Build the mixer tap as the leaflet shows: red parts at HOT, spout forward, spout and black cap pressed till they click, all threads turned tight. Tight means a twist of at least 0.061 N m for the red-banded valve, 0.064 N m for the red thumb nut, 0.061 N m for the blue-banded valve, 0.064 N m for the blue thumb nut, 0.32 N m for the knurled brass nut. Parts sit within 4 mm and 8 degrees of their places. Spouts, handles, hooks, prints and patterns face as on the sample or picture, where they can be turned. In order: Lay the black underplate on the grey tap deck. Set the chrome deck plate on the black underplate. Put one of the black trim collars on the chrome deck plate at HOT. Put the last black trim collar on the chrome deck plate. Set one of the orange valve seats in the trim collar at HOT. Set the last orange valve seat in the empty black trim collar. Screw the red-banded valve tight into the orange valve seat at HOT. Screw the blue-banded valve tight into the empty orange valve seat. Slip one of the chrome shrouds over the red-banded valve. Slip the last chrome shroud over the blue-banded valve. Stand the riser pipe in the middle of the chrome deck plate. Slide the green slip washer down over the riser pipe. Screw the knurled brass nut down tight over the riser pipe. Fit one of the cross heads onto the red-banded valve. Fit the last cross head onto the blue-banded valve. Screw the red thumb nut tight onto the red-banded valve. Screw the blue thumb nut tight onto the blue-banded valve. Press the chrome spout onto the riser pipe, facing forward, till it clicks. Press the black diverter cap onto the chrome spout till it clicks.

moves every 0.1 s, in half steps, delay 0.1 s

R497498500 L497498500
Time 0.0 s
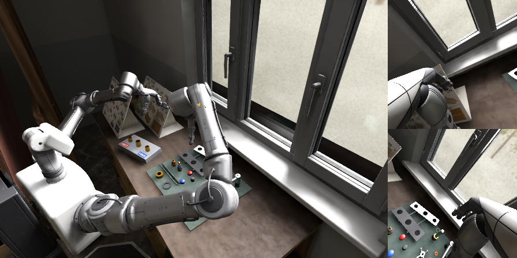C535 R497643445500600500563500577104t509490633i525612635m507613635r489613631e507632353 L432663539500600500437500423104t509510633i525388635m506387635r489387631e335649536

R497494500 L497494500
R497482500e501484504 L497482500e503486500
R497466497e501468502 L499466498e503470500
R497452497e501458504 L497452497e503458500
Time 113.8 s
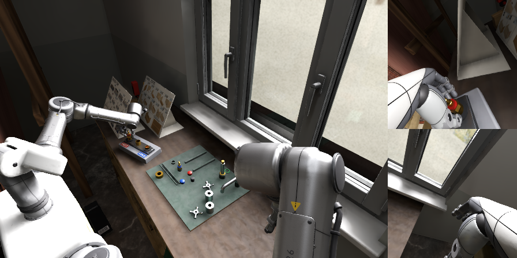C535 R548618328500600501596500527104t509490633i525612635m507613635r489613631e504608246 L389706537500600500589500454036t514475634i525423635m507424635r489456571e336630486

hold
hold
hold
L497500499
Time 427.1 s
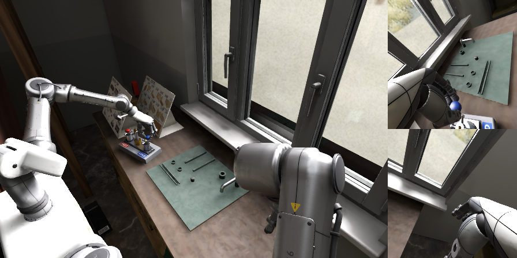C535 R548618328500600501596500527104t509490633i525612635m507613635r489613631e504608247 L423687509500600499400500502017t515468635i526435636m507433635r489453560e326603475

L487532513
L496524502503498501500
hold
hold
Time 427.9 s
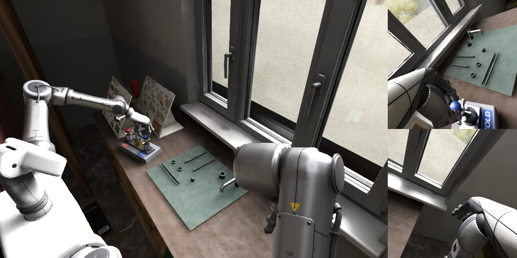C535 R548618328500600501596500527104t509490633i525612635m507613635r489613631e504608247 L420691512499600500400499495017t515468635i526435636m507433635r489453560e325604475

L501500497
hold
hold
hold
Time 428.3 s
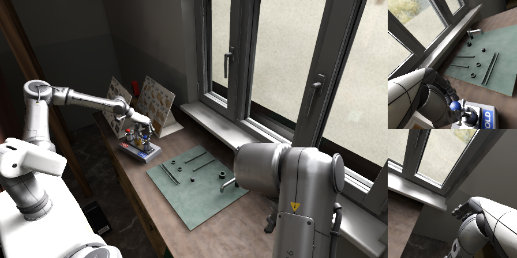C535 R548618328500600501596500527104t509490633i525612635m507613635r489613631e504608247 L421691512499600500400499496017t515468635i526435636m507433635r489453560e326604475

L497500499499500498500
L496504500497500499500
L496508500497500499500
L497508499497500499500
L497508499
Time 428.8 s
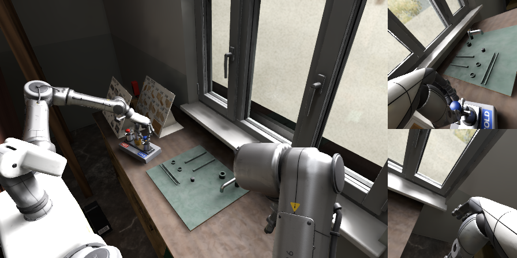C535 R548618328500600501596500527104t509490633i525612635m507613635r489613631e504608247 L420693512500600498400500495017t515468635i526435636m507433635r489453560e326605476

L497506499
L499504498
L499504498
hold
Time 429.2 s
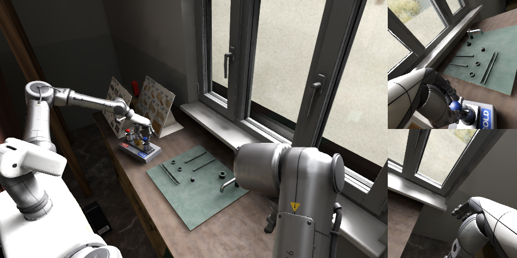C535 R548618328500600501596500527104t509490633i525612635m507613635r489613631e504608247 L420695512500600498400500495017t515468635i526435636m507433635r489453560e326606476

hold
L498500496502514499500t501492498i499506498m500502500
L496500497504532500500t501492498
L497502499504558500500
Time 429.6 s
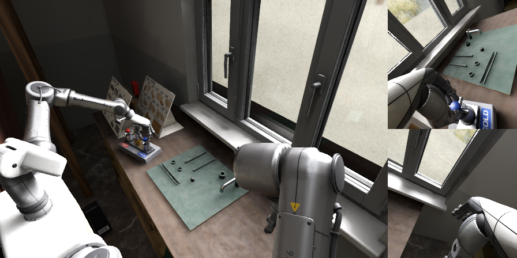C535 R548618328500600501596500527104t509490633i525612635m507613635r489613631e504608247 L420695512500600499400500503018t515468635i526435636m507433636r489453560e326608477

L496502497500582500500t501491498i499507498m499503499e547534528
L498500496497596499500t501490497m499504498
L498500496498600501500t501489497i499508498
L498500496498600501500t501489497e592534528
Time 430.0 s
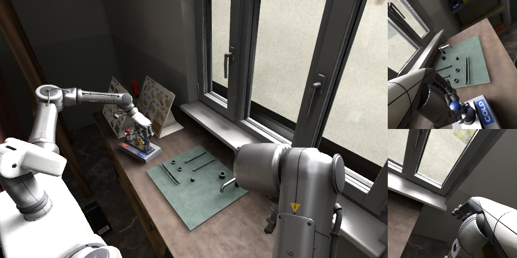C535 R548618328500600501596500527104t509490633i525612635m507613635r489613631e504608247 L420695512500600501420500561017t515468634i526436635m506434635r489453560e338616483

L496500497498600501500t501489497
L496500497501602502500t501489497e597526516
L496500497501602502500
L496500497501600502500e586518506
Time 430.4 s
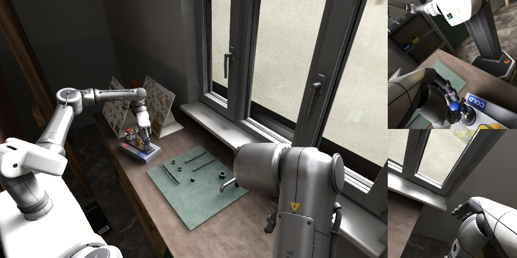C535 R548618328500600501596500527104t509490633i525612635m507613635r489613631e504608247 L420695512501600500484500599017t515469634i526437636m506434635r489453560e356621487

L496500497502600504500
L497500499502600504500e564508497
L497500499502596504500t501487497m501501500
L497500499502564504500
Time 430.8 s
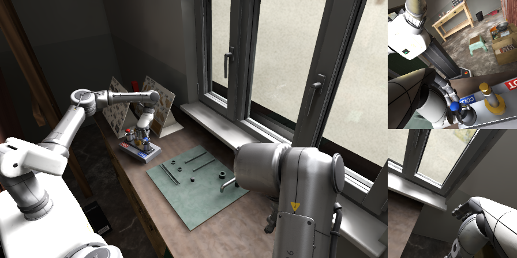C535 R548618328500600501596500527104t509490633i525612635m507613635r489613631e504608247 L419695512501600500556500583017t515469634i526437635m506435635r489453560e367622486

L496500497501524502500
L496500497
hold
L497500499501500502500t501490497i499504498
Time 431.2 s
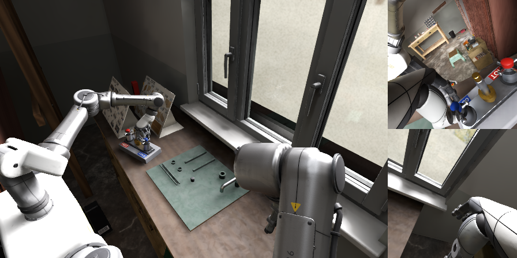C535 R548618328500600501596500527104t509490633i525612635m507613635r489613631e504608247 L419695512501600499571500571017t515470634i526437635m507434635r489453560e368623486

L500498500501504502500t500496499i499502499m500501500
L503498501501506502500t500501500i500499500m500499500
L501498502
L501498502502498499500t500502500m500499500
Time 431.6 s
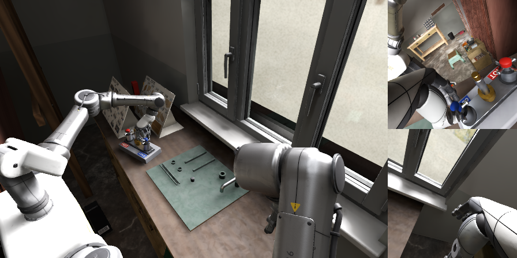C535 R548618328500600501596500527104t509490633i525612635m507613635r489613631e504608247 L420695513500600499573501569020t515470634i527435636m507433636r489453560e369623486

L500498500502482499500i500500499
L498498501500462500500t499503500i500499500m500498500e502498499
L498500501500434500500t499505500i499493499m500493499r500501503
L497498499500410500500t499505500i500488500m500491499r500501505
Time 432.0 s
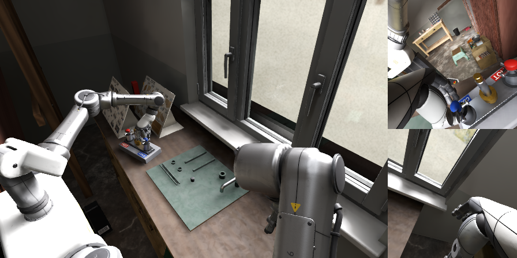C535 R548618328500600501596500527104t509490633i525612635m507613635r489613631e504608247 L420695513500600500557500582024t515473634i527433636m507431636r489453560e368623486

L497498499500398500500t500502500i499489500m500494500r500501506e452496502
L496498500500396500500t500499500i499496500m500498500r500501506
L496496500500396500500i499501500r500501505e423482494
L497496499501396497500m500501500r500502504
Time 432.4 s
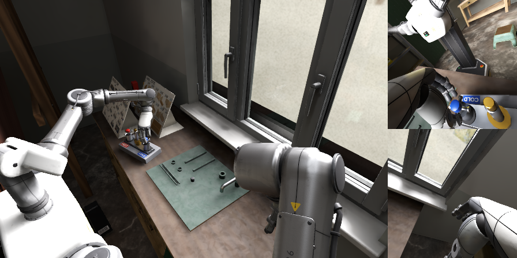C535 R548618328500600501596500527104t509490633i525612635m507613635r489613631e504608246 L420695513499600500475499597035t514475634i525423635m507424635r489455568e354620486

L499496498501396497500r500502503e409472483
L496498497501396497500
L496498497501396497500e415468473
L497498499501398497500
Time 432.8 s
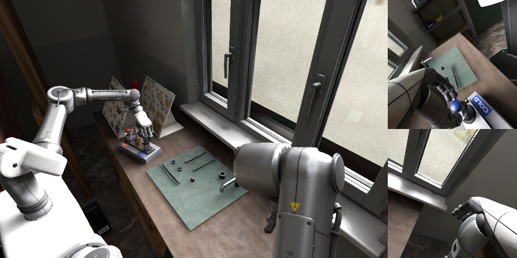C535 R547618328500600501596500527104t509490633i525612635m507613635r489613631e504608247 L420695513498600500414499551034t514474634i525424635m507424635r489457571e335613482

L497498499501412497500
L498498496501426497500e467462474
L498498496502434499500
L501496497504440498500
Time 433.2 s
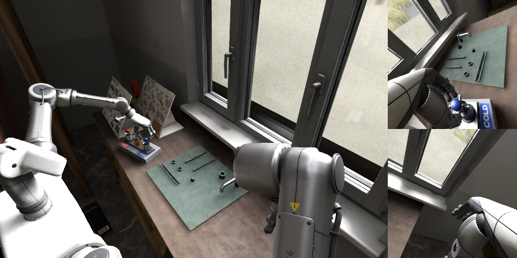C535 R548618328500600501596500527104t509490633i525612635m507613635r489613631e504608247 L419695513498600499400498493034t514474634i525424635m507424635r489457571e326605476

L500496496503448496500e492478488
L501498493501452497500e479512497
L499500494500452500500e473536504
L498502496500440500500e475548508
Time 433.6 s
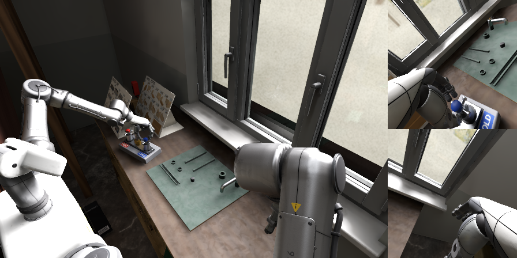C535 R548618328500600501596500527104t509490633i525612635m507613635r489613631e504608247 L420695513499600499410499456034t514474634i525424635m507424635r489457571e322606475

L497500499502420499500
L500498500504406498500
L504494498504400498500
L501496497502396499500
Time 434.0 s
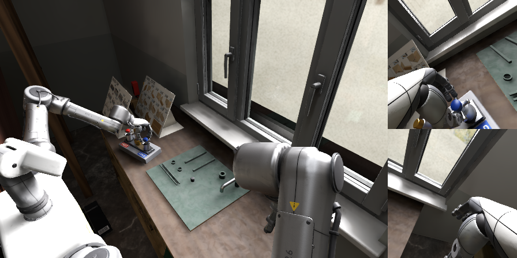C535 R547617328500600501596500527104t509490633i525612635m507613635r489613631e504608247 L420695513500600500448500414034t514474634i525424635m507424635r489457571e326611478

L499500498500396500500
L501500497500396500500
L501498497499398503500e609486517
L499498498499398503500
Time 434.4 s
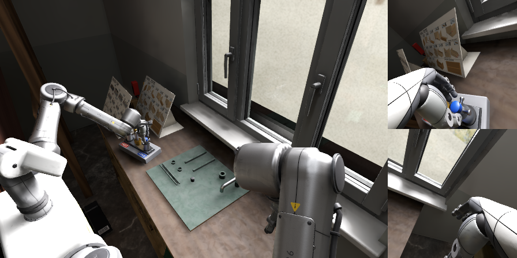C535 R548618328500600500596500527104t509490633i525612635m507613635r489613631e504608247 L420695513502600500524500403034t514474634i525424635m507424635r489457571e345610483

L499498498499396503500e606492505
L498500496497416504500e589488498
L500496496499456503500
hold
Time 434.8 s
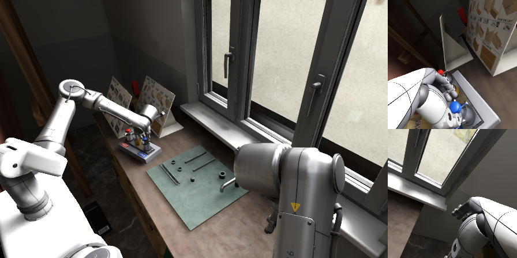C535 R548618328500600501596500527104t509490633i525612635m507613635r489613631e504608247 L420695513501600500579499438034t514474634i525424635m507424635r489457571e360608483

L496498497499500503500
hold
hold
L497500499t501496500i500503500m500503500
